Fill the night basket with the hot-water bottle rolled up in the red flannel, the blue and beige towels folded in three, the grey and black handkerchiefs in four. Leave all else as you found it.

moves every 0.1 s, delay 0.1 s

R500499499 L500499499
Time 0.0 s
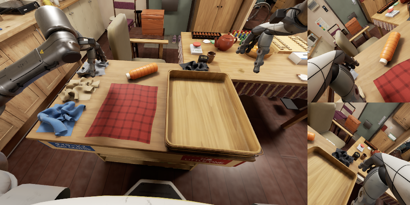C552 R584565352500600500506500600104t509490633i525612635m507613635r489613631e646547276 L436587372500600500494500400104t509510633i525388635m507387635r489387631e368574299

hold
L500500499
R499500499e500498500 Le501499499
Re501496499 Le500497498
Re501495498 Le500495497
Re501494498 Le500496497
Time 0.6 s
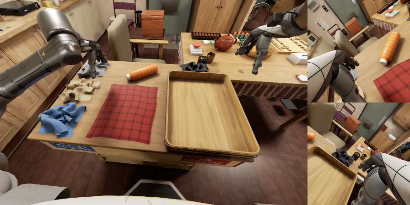C552 R584567352500600500506500600104t509490633i525612635m507613635r489613631e646548276 L436590372500600500494500400104t509510633i525388635m507387635r489387631e368575298

Re501492498 Le501494496
Re501492497 Le501494496
Re501491497 Le501492495
R500500498e501491497 Le501492495
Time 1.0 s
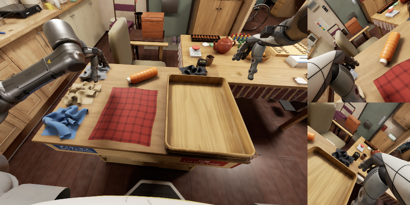C552 R584574352500600500506500600104t509490633i525612635m507613635r489613631e647551274 L436597372500600500494500400104t509510633i525388635m507387635r489387631e368579295

Re501490497 Le501491495
Re501490497 Le501492495
Re501490498 Le502492495
Re500490498 Le502492495
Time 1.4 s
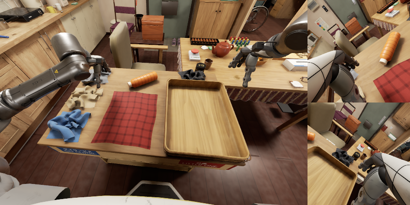C552 R584583352500600500506500600104t509490633i525612635m507613635r489613631e648555272 L436606372500600500494500400104t509510633i525388635m507387635r489387631e368584293

Re500489498 Le502491495
Re500490498 Le502491495
Re500490498 Le502491495
Re500490498 Le502491495
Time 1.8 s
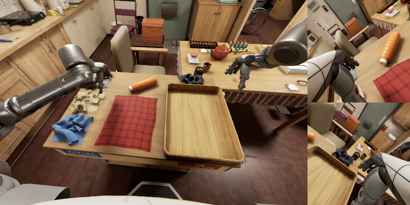C552 R584592352500600500506500600104t509490633i525612635m507613635r489613631e648559270 L436615372500600500494500400104t509510633i525388635m507387635r489387631e369589290

Re499491499 Le502492496
R500499499e499494499 Le502493496
Re499495500 Le502495497
R500498499e499496500 Le502496499
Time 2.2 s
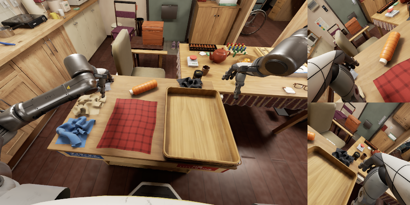C552 R584600352500600500506500600104t509490633i525612635m507613635r489613631e648563269 L436623372500600500494500400104t509510633i525388635m507387635r489387631e369593288

Re499498501
L500498499
hold
hold
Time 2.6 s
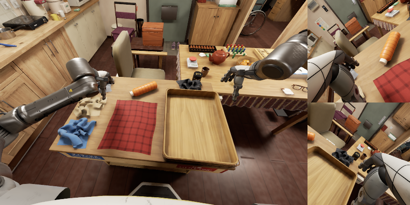C552 R584602352500600500506500600104t509490633i525612635m507613635r489613631e648564269 L436625372500600500494500400104t509510633i525388635m507387635r489387631e369594288

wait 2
L501498499 B500501500
L503498499 B500503500
L504499498 B500505500
L505500498 B500506500
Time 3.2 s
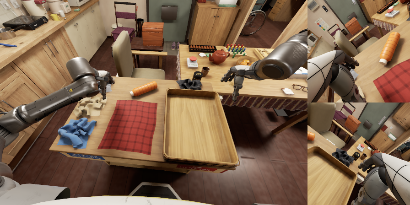C552 R584602352500600500506500600104t509490633i525612635m507613635r489613631e647564269 L436624372500600500494500400104t509510633i525388635m507387635r489387631e369594289

L507500499 B500508500
L509499499 B500510500
L510499498 B500511500
L512499498 B500512500
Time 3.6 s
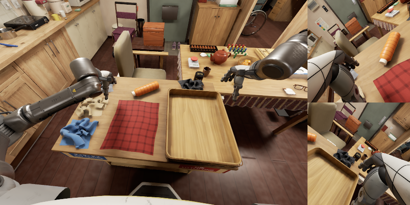C552 R584602352500600500506500600104t509490633i525612635m507613635r489613631e647564269 L440624371500600500494500400104t509510633i525388635m507387635r489387631e372596291

L513499498 B500513500
L513499498 B500514500
L515499498 B500515500
L515499498 B500516500
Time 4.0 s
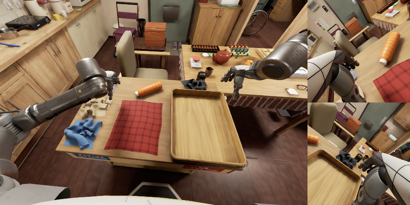C552 R584602352500600500506500600104t509490633i525612635m507613635r489613631e647564269 L446624371500600500494500400104t509510633i525388635m507387635r489387631e375598294

L515499498 B500516500
L515499498 B500516500
L516499498 B500516500
L516499498 B500516500
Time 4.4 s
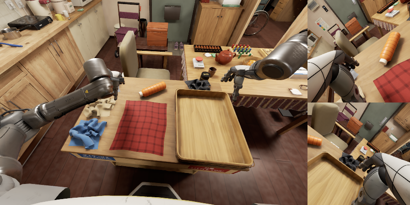C552 R584602352500600500506500600104t509490633i525612635m507613635r489613631e647564269 L453624371500600500494500400104t509510633i525388635m507387635r489387631e381600298

L515499498 B500516500
L515499498 B500515500
L514499498 B500515500
L513499498 B500514500
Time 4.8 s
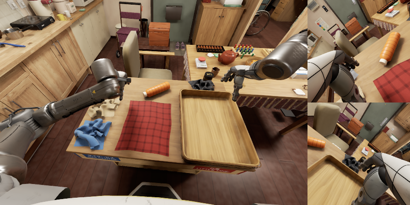C552 R584602352500600500506500600104t509490633i525612635m507613635r489613631e647564269 L460624370500600500494500400104t509510633i525388635m507387635r489387631e386602301

L512499498 B500512500
L510499498 B500511500
L509499498 B500510500
L508499498 B500508500
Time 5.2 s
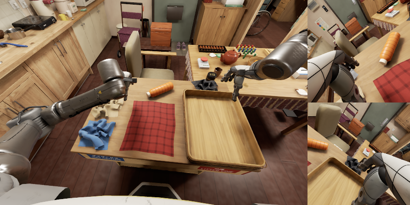C552 R584602352500600500506500600104t509490633i525612635m507613635r489613631e647564269 L465624370500600500494500400104t509510633i525388635m507387635r489387631e390603304

L506499499 B500506500
L505499499 B500505500
B500504500
hold
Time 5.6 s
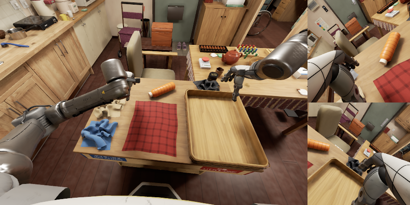C552 R584602352500600500506500600104t509490633i525612635m507613635r489613631e648564269 L468624370500600500494500400104t509510633i525388635m507387635r489387631e392603305

L500500499
hold
L500499499
hold
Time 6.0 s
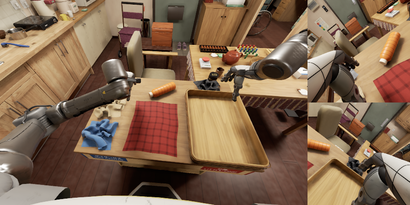C552 R584602352500600500506500600104t509490633i525612635m507613635r489613631e648564269 L468624370500600500494500400104t509510633i525388635m507387635r489387631e392603305

hold
L505499503500498500500t500499500i500501500m500501500r500501500
L512499508500495500500t501496501i500504501m500505500r500505500
L519500512500493500500t501494500i500506500
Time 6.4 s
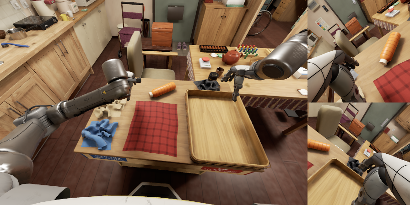C552 R584602352500600500506500600104t509490633i525612635m507613635r489613631e648564269 L470624371500600499497499400104t509509633i525389635m507388635r489388631e396604307

L524500516501491500500t501494500i500506500m500505500r500505500
L529501520501489500500t501496500i500504500m500505500r500505500
L533502522500487500500t500495501m500503500
L535503523500487500500t500488501i500507501m500505500
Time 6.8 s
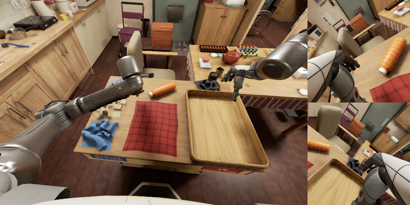C552 R584602352500600500506500600104t509490633i525612635m507613635r489613631e648564269 L481625379500600499511499401090t510502634i525396636m506395635r489395631e412604315

L535504524501488500500t500501500i500501500m500501500
L534506524502488500500t499504499e547492515
L534508524501488500500e547490513
L533510524501488500500e548490510
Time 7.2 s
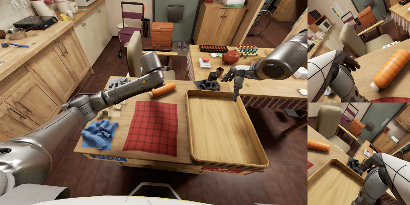C552 R584602351500600500506500600104t509490633i525612635m507613635r489613631e648564269 L496628390500600499530499405087t510500634i525398636m506397635r489396631e433601322

L532513523501488499500i500499500e549490507
L528518521502490499500e544491503
L523522517502493500500
L516523513501495500500
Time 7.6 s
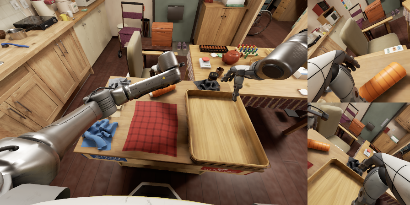C552 R584602351500600500506500600104t509490633i525612635m507613635r489613631e647564269 L509635400500600499545499411089t510502634i525396636m506397635r489396631e452598324

L510522509501497499500
L505518505501498499500
L502512503
L501506501
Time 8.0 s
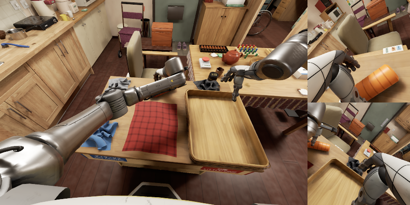C552 R584602351500600500506500600104t509490633i525612635m507613635r489613631e647564269 L514644404500600499549500413089t510502634i525396636m506397635r489396631e459598322

hold
hold
hold
hold
hold
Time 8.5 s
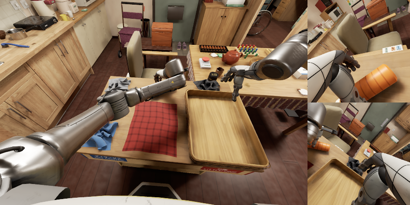C552 R584602351500600500506500600104t509490633i525612635m507613635r489613631e647564269 L514645404500600500549500413089t510502634i525396636m506397635r489396631e459598322

L498498498
hold
L499498499500499500500
L499499499
hold
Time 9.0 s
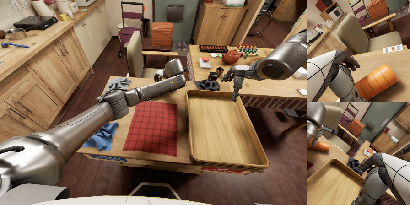C552 R584602351500600500506500600104t509490633i525612635m507613635r489613631e647564269 L514645404500600500550500413089t510502634i525396636m506397635r489396631e459598322

hold
L499503499
L499509499
L499514498
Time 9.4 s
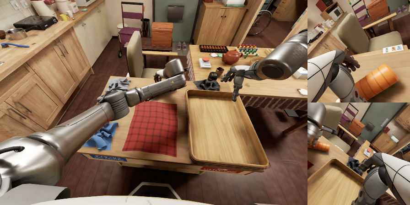C552 R584602351500600500506500600104t509490633i525612635m507613635r489613631e647564269 L514646404500600500550500413089t510502634i525396636m506397635r489396631e460599322

L499517499
L499517499
L499515498501501500500
L499512498
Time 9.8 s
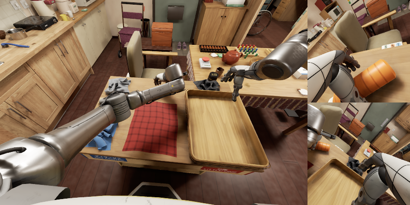C552 R584602351500600500506500600104t509490633i525612635m507613635r489613631e647564269 L514654404500600500550500413089t510502634i525396636m506397635r489396631e461601320

L499509499
hold
hold
hold
